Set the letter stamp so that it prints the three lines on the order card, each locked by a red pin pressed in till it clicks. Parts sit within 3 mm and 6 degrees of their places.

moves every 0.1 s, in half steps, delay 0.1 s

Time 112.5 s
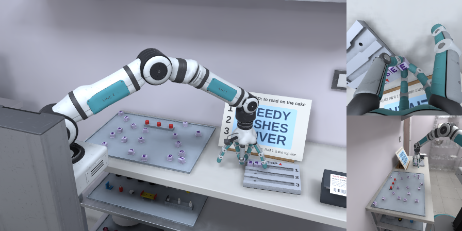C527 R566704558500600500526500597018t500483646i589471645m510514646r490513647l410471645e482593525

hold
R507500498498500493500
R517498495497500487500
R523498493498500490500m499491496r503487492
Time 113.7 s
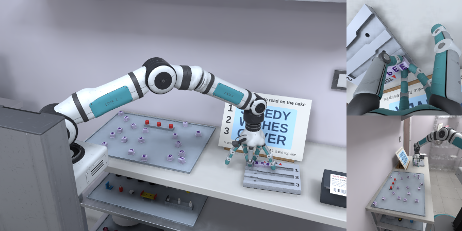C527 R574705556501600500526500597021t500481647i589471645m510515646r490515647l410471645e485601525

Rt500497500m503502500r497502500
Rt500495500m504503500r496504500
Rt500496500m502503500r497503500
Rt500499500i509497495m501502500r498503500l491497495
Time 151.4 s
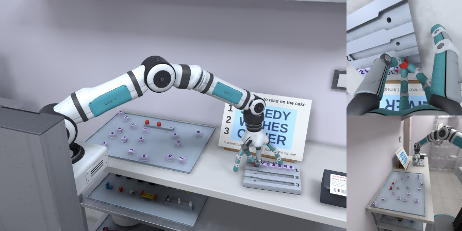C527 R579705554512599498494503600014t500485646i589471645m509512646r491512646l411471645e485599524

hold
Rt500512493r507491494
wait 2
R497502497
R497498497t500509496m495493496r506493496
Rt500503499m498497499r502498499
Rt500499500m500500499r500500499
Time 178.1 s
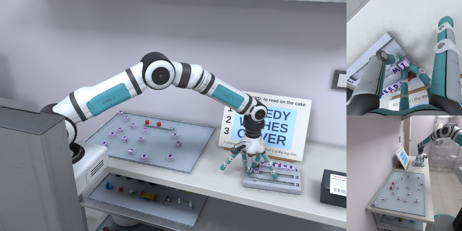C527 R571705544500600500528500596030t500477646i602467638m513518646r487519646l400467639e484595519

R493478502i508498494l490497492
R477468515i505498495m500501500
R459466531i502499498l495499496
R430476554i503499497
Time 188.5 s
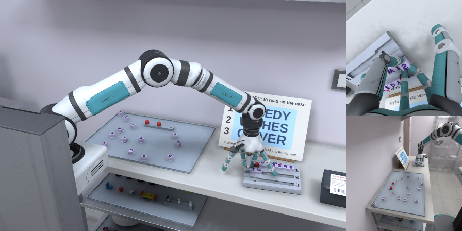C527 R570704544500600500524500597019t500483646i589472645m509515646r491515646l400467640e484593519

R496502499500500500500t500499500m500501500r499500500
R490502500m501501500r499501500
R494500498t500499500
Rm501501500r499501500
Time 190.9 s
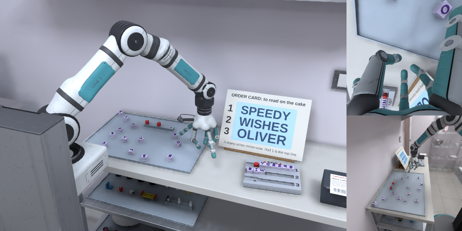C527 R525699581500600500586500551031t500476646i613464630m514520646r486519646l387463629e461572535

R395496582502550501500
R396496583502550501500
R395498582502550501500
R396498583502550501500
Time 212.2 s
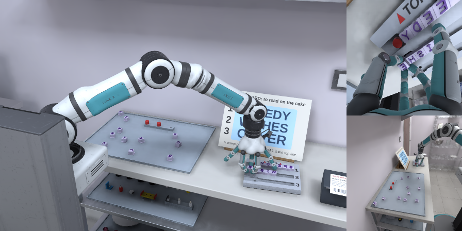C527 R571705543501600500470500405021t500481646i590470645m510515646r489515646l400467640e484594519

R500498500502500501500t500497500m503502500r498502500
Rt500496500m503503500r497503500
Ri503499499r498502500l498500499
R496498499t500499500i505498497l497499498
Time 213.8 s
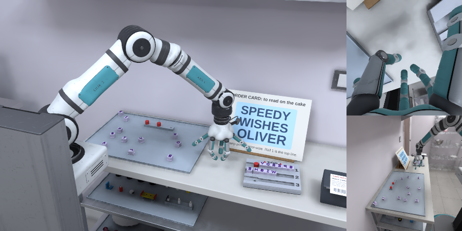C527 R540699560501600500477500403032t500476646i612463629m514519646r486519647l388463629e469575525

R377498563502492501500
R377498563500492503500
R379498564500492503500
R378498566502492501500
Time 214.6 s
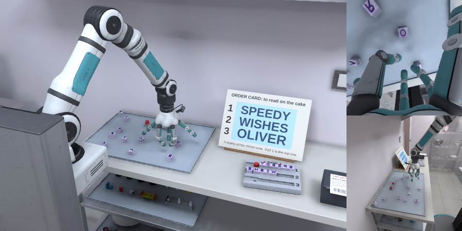C527 R487699589501600500488500401032t500476646i613463629m514520646r486519647l387463629e444561537

R379498564500492503500
R379498564500492503500
R380498562502492501500
R381498561502492501500
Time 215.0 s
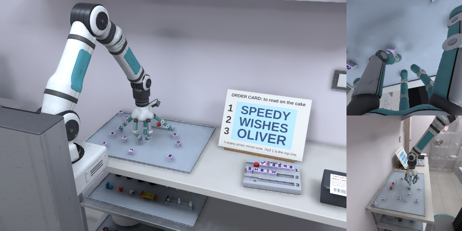C527 R461699603501600499494500400032t500476646i613463629m514520646r486519647l387463629e432559543

R387498560502492501500
R395500557500492503500
R409500549500494503500
R423498541502494501500
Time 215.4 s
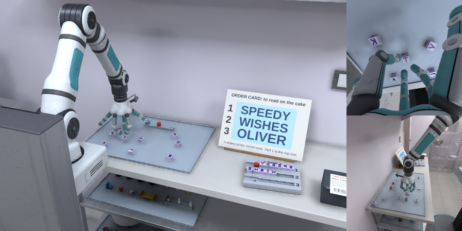C527 R436699616501600499500499400032t500476646i613463629m514520646r486519647l387463629e421560549

R442500530502492501500
R458504520502492501500
R476510511502494501500
R488514506
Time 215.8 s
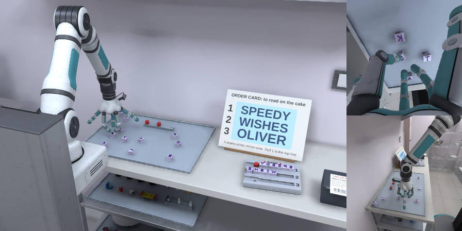C527 R425700622501600500506500400032t500476646i613463629m514520646r486519647l387463629e415563553

R496512502
R498508499
R500502497500498500500
hold
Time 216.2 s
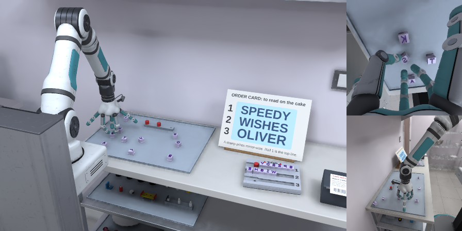C527 R423703623500600500506500400032t500476646i613463629m514520646r486519647l387463629e414564555

R501498498
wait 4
R503498497
R504500495
hold
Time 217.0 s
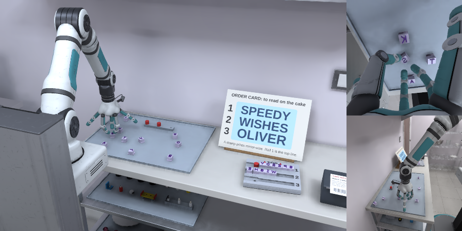C527 R424703623501600500507500400032t500476646i613463629m514520646r486519647l387463629e414564555

R503498497
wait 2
R501504498500502500500
R500510500
R500520500502502501500
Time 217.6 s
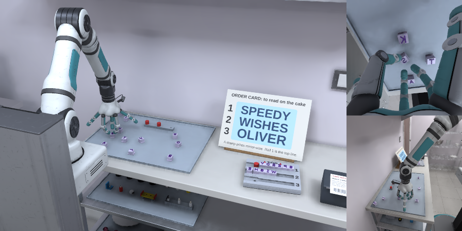C527 R424703623501600500507500400032t500476646i613463629m514520646r486519647l387463629e414565555

R500526500502502501500t500501500m499499500r501498500
R501524498
R501514498t500505498i498501502m498497499r503496498l502501502
Rt500502500i501500500m499498500r502498500l500500499
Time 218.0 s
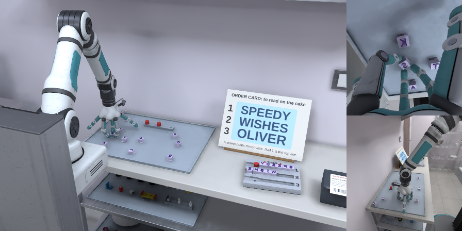C527 R424708623500600500505500400031t500477646i613463629m514519646r486518647l387463629e415567558

R501500496t500503500m498497500r503496500l500500499
Rt500502501m498497501
Rt500504501r503496500
Rt500504500m497496500
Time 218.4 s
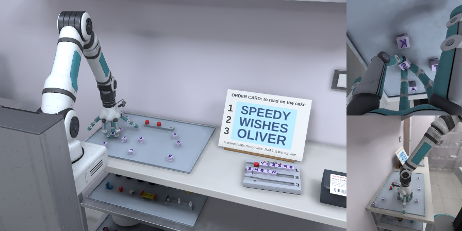C527 R424709623500600500505500400023t500480646i613463629m512516646r489515647l388464629e415568559

Rt500502498i499500501m498498498r502498498
Rt500507495i496501503m496494496r505494495l501500502
Rt500512492i494502505m494491494r507490493l504501504
Rt500513493i494502505r506490494l506502505
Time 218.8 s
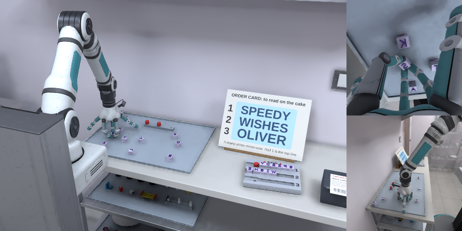C527 R424709623500600500505500400019t500481646i612463630m510515646r491514646l387463629e415568559

Rt500510495i494502505m495492495r504491495l506502505
R501488498t500508496i494502505m496494496r503493496l506502505
R504476495i494502505l506502505
R517456488500490500500i494502504l506502504
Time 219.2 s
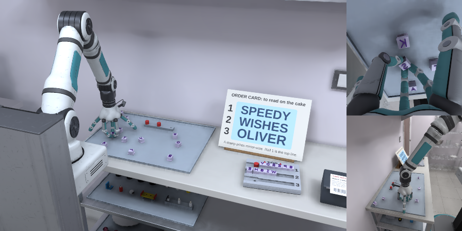C527 R424709623500600500505500400018t500482645i604466636m510515646r491513646l394465635e415567558

R535444479500480500500i494502504m497493496l506502504
R566454463500464500500i494502504l506502504
R591472448500450500500t500509496i494502504m496492496r503492496l507502504
R609488439500444500500t500511494m495491495r504490495l507502504
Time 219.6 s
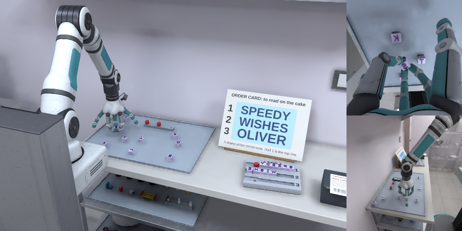C527 R431699619500600501521500402018t500482645i597468641m510515646r491514646l401468640e418561551

R617496435500442500500t500512493i498501501m495490494l506502503
R618498433498440499500l505502503
R617498432498440499500r504490494
R617498432498440499500i499500500r504489494
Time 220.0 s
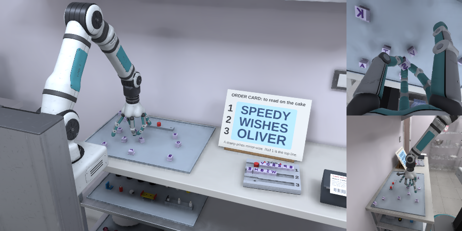C527 R456698606500600501559501420018t500483645i593470644m510515646r491513646l409470644e428559544

R618498433498440499500
R618500433498440499500t500512494i498501501
R617500432500440500500i497501501
R617498432501440498500
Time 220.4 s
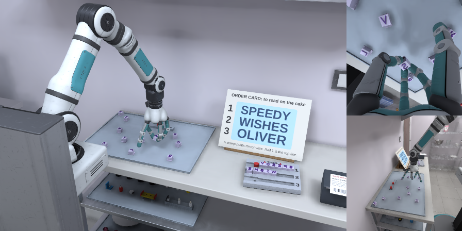C527 R481698592499600500588500453018t500482645i592470644m510514646r491513646l411471645e439559538

R617498435500440497500
R617498435498440499500
R617498435498440499500
R615500434501440498500
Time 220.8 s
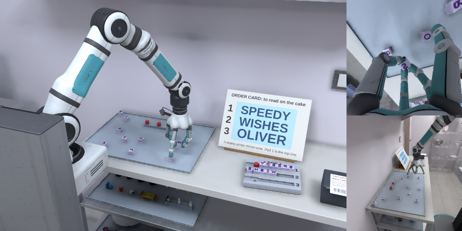C527 R506698578499600500600501496018t500482646i589471645m510514646r491513646l411471645e451563532

R615500434501440498500
R615498434498440499500
R614498435498440499500
R606498439500440497500
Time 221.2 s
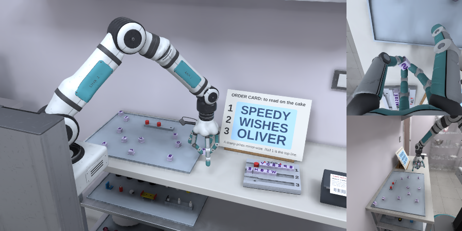C527 R532698564499600500592501540018t500482646i589471645m510514646r491513646l411471645e463570527

R597498444500440497500
R583498451500440497500
R571500460500442500500
R552504470500442500500
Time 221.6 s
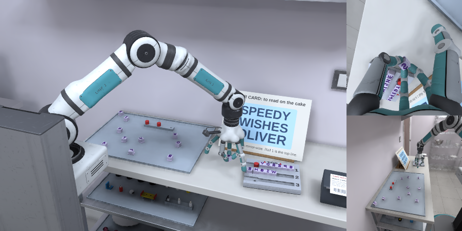C527 R554698552500600500565500576018t500482646i589471645m510514646r491513646l411471645e474579522

R536512478500446497500m496489494r503489495
R520520485500458497500
R511524493501472498500
R504520498500486500500
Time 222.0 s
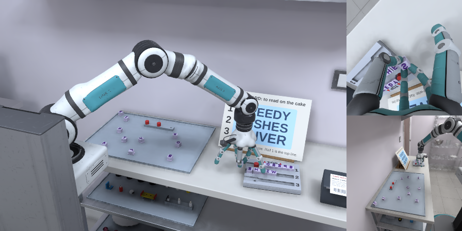C527 R563701547500600500532500595018t500482646i589471645m510514646r491513646l411471645e479586520

R498510499t500510494m498491495r502491495
R496502499500500497500t500508496i499500500m499493497r501492497
hold
R497498500
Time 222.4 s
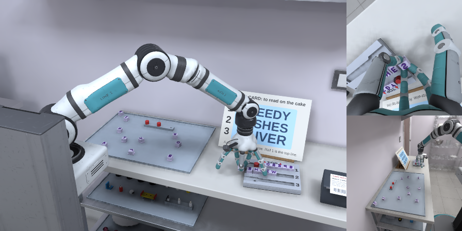C527 R563704546500600500526500597018t500482646i589471645m511514646r490513646l411471645e481588520

hold
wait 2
R497498497
hold
R494498498
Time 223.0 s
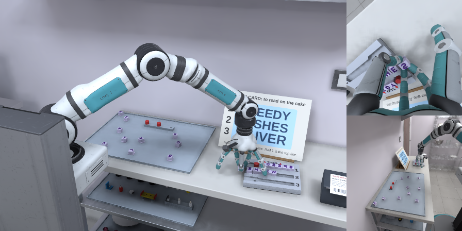C527 R563704546500600500526500596019t500482646i588471645m511514646r490513646l411471645e480588520

hold
hold
R497496500
hold
R500498500500498500500
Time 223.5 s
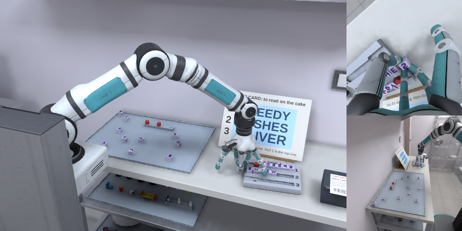C527 R563704546500600500526500596019t500482646i588471645m511514646r490513646l411471645e480587520

R513498497500496500500
R524498496500494497500
R529498493
R529496490
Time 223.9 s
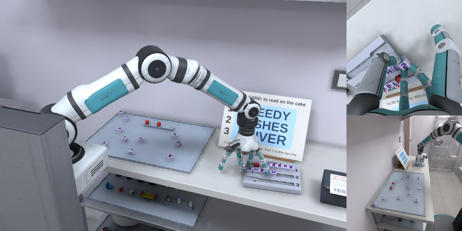C527 R567704546501600500523500597019t500482646i588471645m511514646r490513646l411471645e482590520

R530498488
R529498490t500507496m499495498r501494497
R509502495500500500500t500502499m500498499r500498499
R493504499t500499500m500501500r500501500
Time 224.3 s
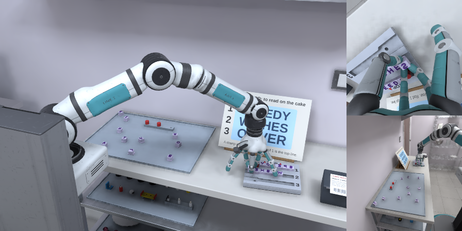C527 R573704544501600500523500597019t500481646i588471645m511514646r490513646l411471645e485595519

R487502500500500503500m501501500
R494500498t500499500m501501500r499501500
Rm501501500
Rt500497500i503499499m502503500r497503500l497499499
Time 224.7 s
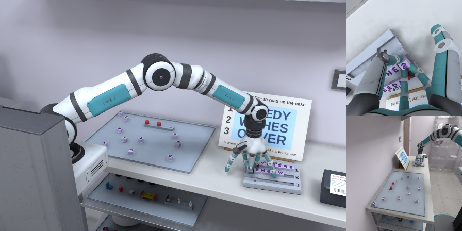C527 R572706544500600500523500597022t500479646i588471645m511515646r490514647l411471645e485596519

Rt500497500m502503500
Ri508498496r497504500l493498496
Ri514496492m501502500r498503500l490497493
Ri516495490l489496493
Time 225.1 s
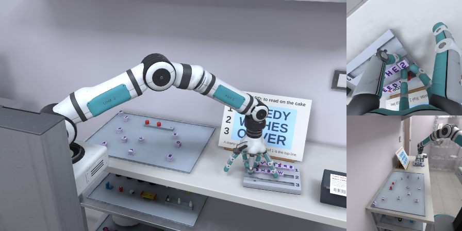C527 R572706544500600500523500597029t500477646i594469643m513518646r487518646l406469643e485596519

Ri514495490l487496491
Ri509497493l489496491
Ri505498495m501501501
R497496500i503499497l495498495
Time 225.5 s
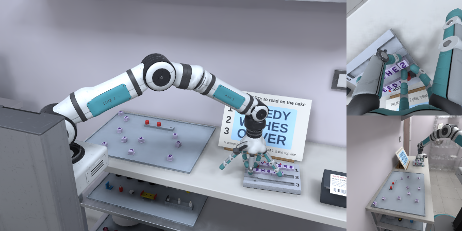C527 R572706544500600500523500597031t500476646i611464631m514519646r486519646l391465633e485596519

hold
hold
hold
R493498499
R486496501
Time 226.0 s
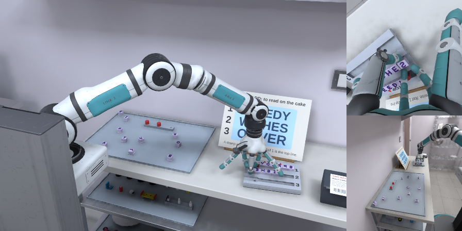C527 R572705544500600500523500597032t500476646i610464632m514520647r486519646l388463629e485596519

R475494505
R465494508
R462492503
R463492495
